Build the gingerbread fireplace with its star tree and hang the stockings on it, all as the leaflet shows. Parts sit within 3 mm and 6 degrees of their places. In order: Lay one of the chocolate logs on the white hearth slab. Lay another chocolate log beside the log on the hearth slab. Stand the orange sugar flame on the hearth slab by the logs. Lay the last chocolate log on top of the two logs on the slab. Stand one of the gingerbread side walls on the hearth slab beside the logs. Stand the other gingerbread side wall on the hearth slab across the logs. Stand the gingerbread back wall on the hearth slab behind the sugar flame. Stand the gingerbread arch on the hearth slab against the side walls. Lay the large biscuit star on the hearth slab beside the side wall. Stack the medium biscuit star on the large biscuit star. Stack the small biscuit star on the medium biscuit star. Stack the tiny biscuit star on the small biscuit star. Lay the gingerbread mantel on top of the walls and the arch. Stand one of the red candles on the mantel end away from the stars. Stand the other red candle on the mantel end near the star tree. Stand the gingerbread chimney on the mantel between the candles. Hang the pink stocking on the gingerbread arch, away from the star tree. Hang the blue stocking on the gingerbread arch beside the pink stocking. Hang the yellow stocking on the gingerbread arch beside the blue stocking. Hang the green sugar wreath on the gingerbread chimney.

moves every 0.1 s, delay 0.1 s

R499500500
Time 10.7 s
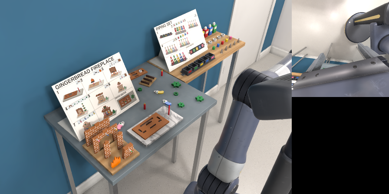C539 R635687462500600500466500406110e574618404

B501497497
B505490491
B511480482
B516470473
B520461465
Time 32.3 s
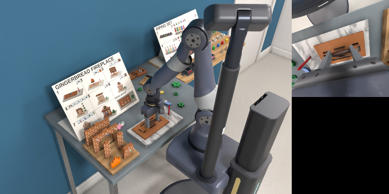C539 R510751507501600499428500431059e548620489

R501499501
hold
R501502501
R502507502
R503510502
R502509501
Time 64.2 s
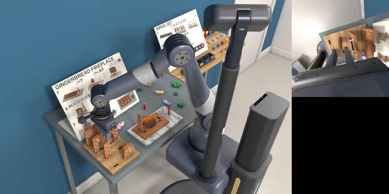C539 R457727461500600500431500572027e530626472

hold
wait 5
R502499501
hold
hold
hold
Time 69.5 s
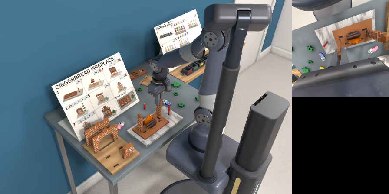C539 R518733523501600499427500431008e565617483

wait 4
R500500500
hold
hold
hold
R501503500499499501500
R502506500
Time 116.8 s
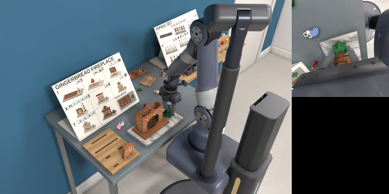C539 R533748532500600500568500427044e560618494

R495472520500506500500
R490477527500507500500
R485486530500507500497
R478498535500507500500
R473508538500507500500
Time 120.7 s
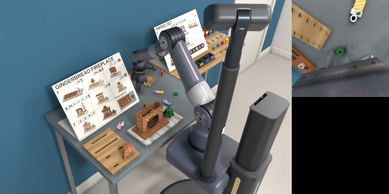C539 R494762590500600500540500408032e531649536

hold
hold
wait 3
R502492497
R504485494500499500500
R510484486500497500500
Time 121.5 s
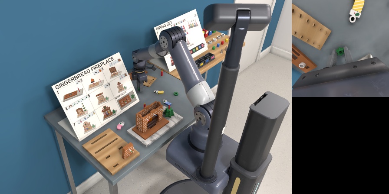C539 R495759589500600500540500408025e532647534

R516486476500496500500
R523485466500495500500
R527483460500493500500
R529482458500492500500
R530482457500493500500
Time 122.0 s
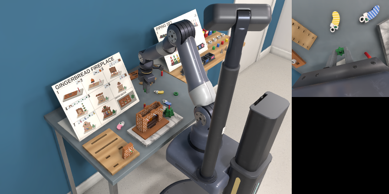C539 R505751573500600500549500413025e539636524

R530483457499493500500
R529483457499492499500
R529483457499492499500
R529483457500493500500
R528483459500493500500
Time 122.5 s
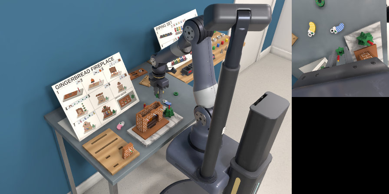C539 R522741547500600500562501421025e555620500

R527485462499493500500
R522489468499495500500
R516494477500496500500
R510502486
R505508493
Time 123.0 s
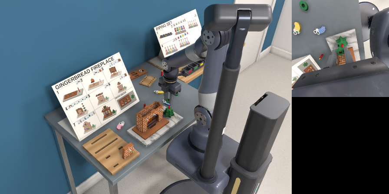C539 R532736532499600501569501427025e566617485

hold
R500502500
hold
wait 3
R500500501
hold
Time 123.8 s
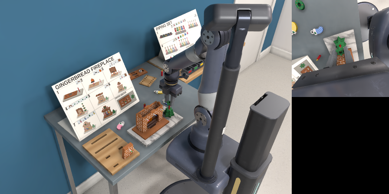C539 R532739531499600500569501427025e566617486

R500500501
hold
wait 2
R501505500
R501509501500500499500
R501509501
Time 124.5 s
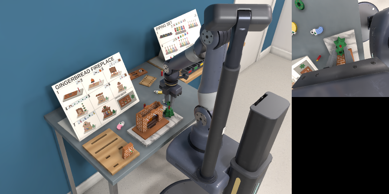C539 R532741531500600500568500427025e564617488

R501508500
R501510500
R500511500
R500510500
R501508500
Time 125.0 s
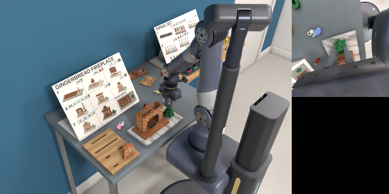C539 R532746531500600500569500427025e561618492

R501504500
hold
hold
R500500500500500500511
hold
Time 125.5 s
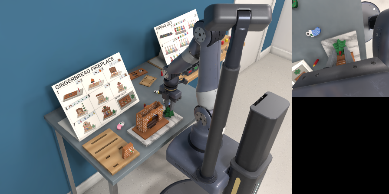C539 R533747531500600500568500427029e560618493

hold
hold
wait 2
R501495500
R501490500
R500488500
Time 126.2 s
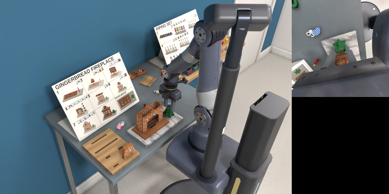C539 R533746531500600500568500427036e560618493

R500490500
hold
R500498501
hold
hold
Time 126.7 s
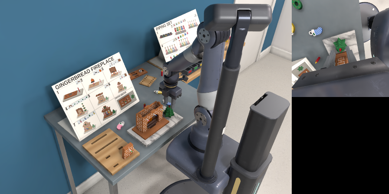C539 R532743532500600500568500427036e563617489

hold
R501495500e500495500
R501487500e500487500
R500479500e501481499
R500475500e502479497
R500475500e502479497
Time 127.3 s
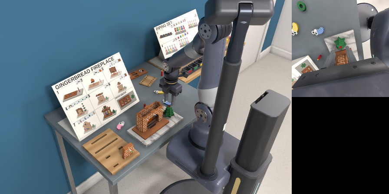C539 R533734531500600500568500427036e564610488

R501478500e501479499
R501481500e499480502
R500486500e496480506
R500494500e496489506
hold
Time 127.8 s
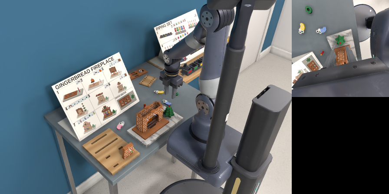C539 R532726531500600500568500427036e563601489

hold
hold
hold
B501500500
B509500500
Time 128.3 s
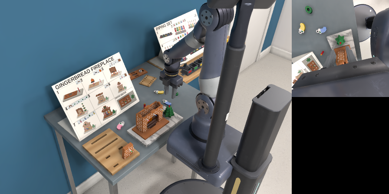C539 R533726531500600500568500427036e563601489

B520500500
B524501500
B516501500
hold
hold
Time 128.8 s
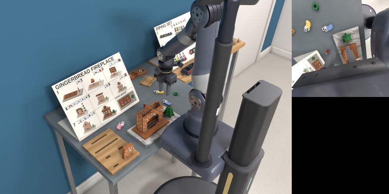C539 R526726538501600500568500427036e557601495

hold
hold
hold
hold
R497502507
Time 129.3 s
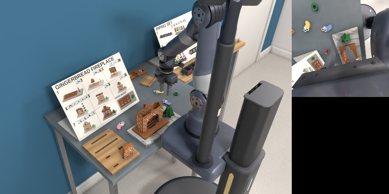C539 R527726537500600500568500427036e557601495

R493504516
R488507527500501500500
R484510535500501500539
R481512541500501500500
R480512544500501500500
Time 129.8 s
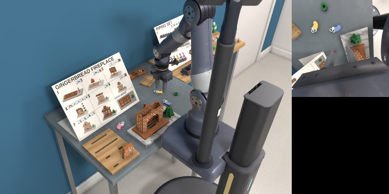C539 R521730550501600500568500427042e551603505

R480512545
R479513545501502501500
R479513545
R479512545
R479512546500501500500
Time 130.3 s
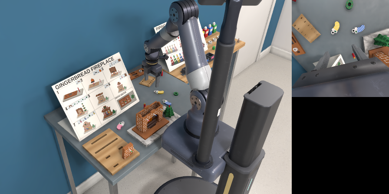C539 R510737575500600500566500425075e540614525

R479512545500502500500
R479513545
R479513544501501501500
R479512544501501501500
R480512545501501500500
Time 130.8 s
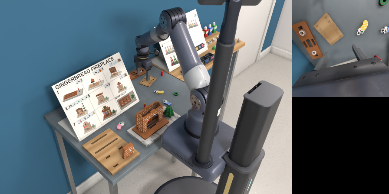C539 R497744602500600500564500423075e530633545

R480512546501502500500
R480512544
R481510539
R484508534501501501500
R489506525
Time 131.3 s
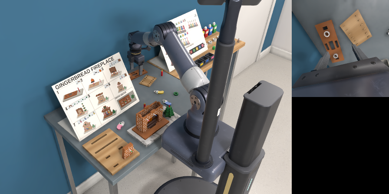C539 R487751625500600500562500422075e524657557

R493503515
R497500506
hold
hold
hold
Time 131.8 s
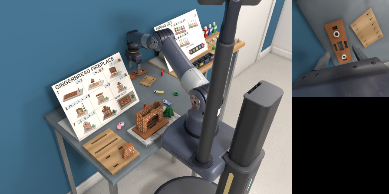C539 R486752629500600500562500422075e523662559

hold
hold
R501499498
hold
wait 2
R501505500
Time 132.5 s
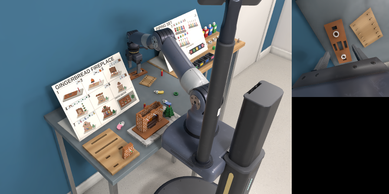C539 R486752629500600500562501422075e523662559

R502512500
R502518500499501500500
R501518500
R501515499500500500500
R501510499
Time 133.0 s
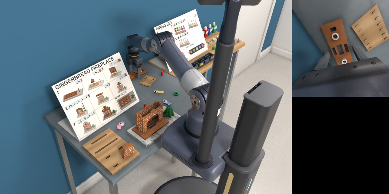C539 R486760629500600499562500421075e523667561

R501505499
hold
hold
R500499499500500500478
hold
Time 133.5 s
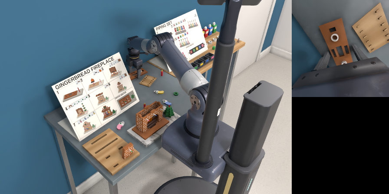C539 R486762629500600500562500421075e523668561

hold
R501499500
hold
hold
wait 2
R501491498
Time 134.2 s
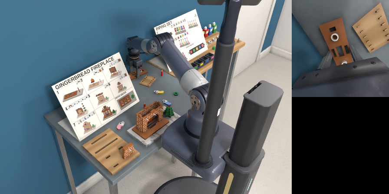C539 R486762629500600500562500421058e523669561

R503482495
R508475486500499500500
R513473478
R517469469500499500500
R519469464500499500500
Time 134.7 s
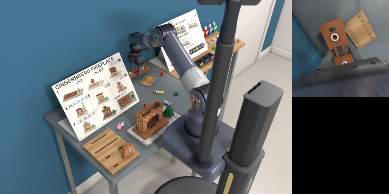C539 R491750620500600500563500422058e526650555

R520470459500498500500
R520473456
R519475455
R519477456499499499500
R519477456
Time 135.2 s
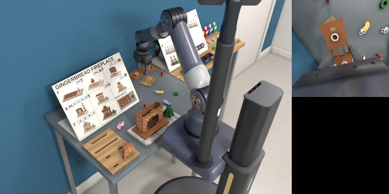C539 R501735597500600500564500424058e534625538

R519476455499499500500
R517478454500499500500
R515480452500499500500
R511484451499499500500
R508489450499499500500
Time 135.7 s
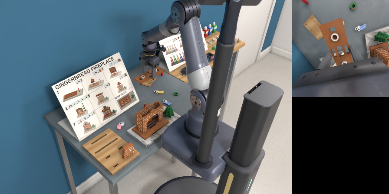C539 R508725574500600501566501425058e541612522

R504494448
R501497447500499500500
R499498447500498500500
R498499447
R498499447499499500500
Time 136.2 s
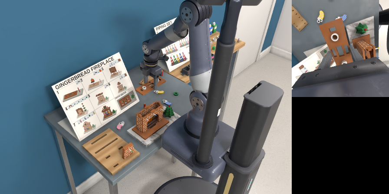C539 R508723546500600501567501426058e547604504

R498499449
R498499449499499500500
R498500451
R499501459
R499502470499499500500
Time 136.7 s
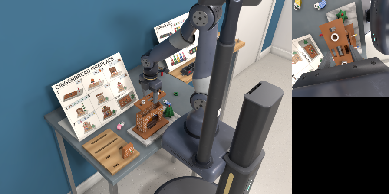C539 R507723518500600501568500427058e554601491

R499505482
R499509491
R500507497
hold
hold
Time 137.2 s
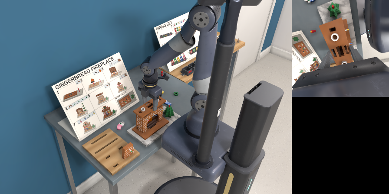C539 R507726511500600500569500428058e553601489

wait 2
R500500501
hold
R500500501
R500500501
hold
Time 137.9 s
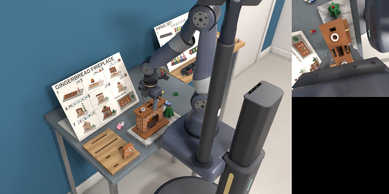C539 R506726511500600500569500428058e553601489

hold
R500503501
R500506501
R500507501500501501500
R500506500
R501506500
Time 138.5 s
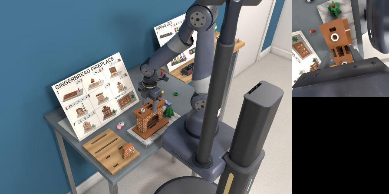C539 R506729512500600500569500427058e550601491

R501505500
R501503500
hold
hold
R500500501
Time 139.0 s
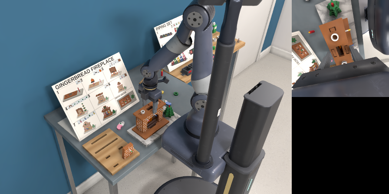C539 R506731512500600500568500427058e548602492

R500500501500500500511
hold
hold
hold
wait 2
R500492502500501500500
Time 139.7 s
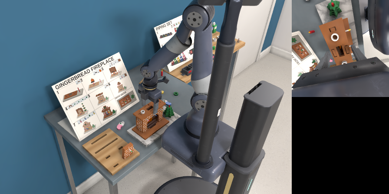C539 R506731512500600500568500427069e548602492

R499485506500503500500
R497484516500509500500
R494486528500516500500
R491486539500522500500
R490488546500525500460
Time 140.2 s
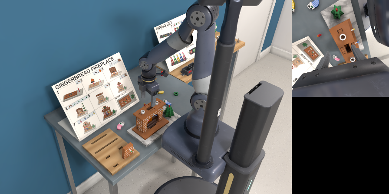C539 R503723523500600500550500414069e551601493

R492499544500523500460
R494512539501519500460
R496528530501513499468
R498540523500508500500
R500544518500505500500
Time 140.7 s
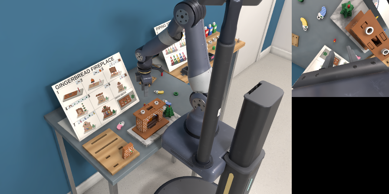C539 R501730541500600500522500403037e542605504

R501539514501503500500
R500528510501502500500
R501518506
R501509503
hold
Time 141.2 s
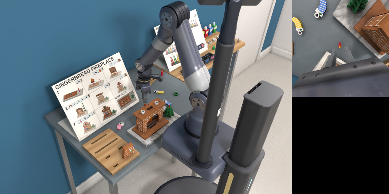C539 R501747547501600500518500402028e530614518

hold
hold
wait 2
R502499499
hold
hold
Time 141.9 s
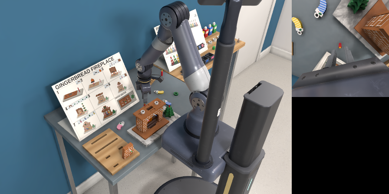C539 R501747547500600500518500402028e530614518

hold
R500508500500501501500
R501516501
R501521501
R501521500
R501518500
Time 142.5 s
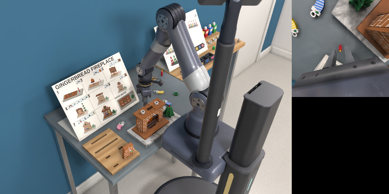C539 R501754548500600500517500401028e527618522

R501513500
R500507500
hold
hold
R501499499500501500481
